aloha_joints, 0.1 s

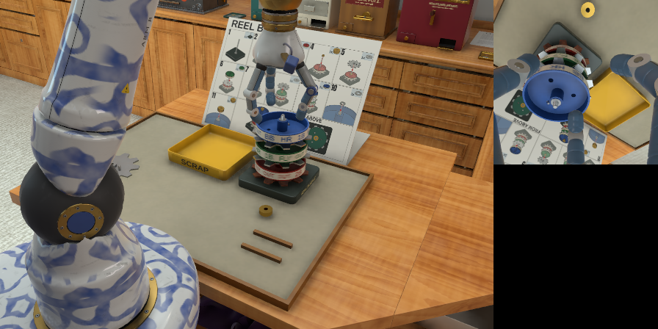R joints 27 17 33 102 -11 64 -96, 488 -1 219, 0 -1 -100, -27 96 -1, 74, tips 0 -46 147, 39 22 147, -39 22 147. Torso joints 564. Base. Camera -165 -411 572, 69 50 -53, 59 -80 1
[0.480, 0.297, 0.582, 1.772, -0.188, 1.125, -1.680, 0.52, 0.000, -0.046, 0.147, 0.039, 0.022, 0.147, -0.039, 0.022, 0.147, 0.564, 0.000, 0.000, 0.000]

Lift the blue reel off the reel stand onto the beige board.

[0.337, 0.440, 0.510, 1.564, -0.227, 1.198, -1.302, 0.75, 0.000, -0.064, 0.147, 0.056, 0.032, 0.147, -0.056, 0.032, 0.147, 0.564, 0.000, 0.000, 0.000]
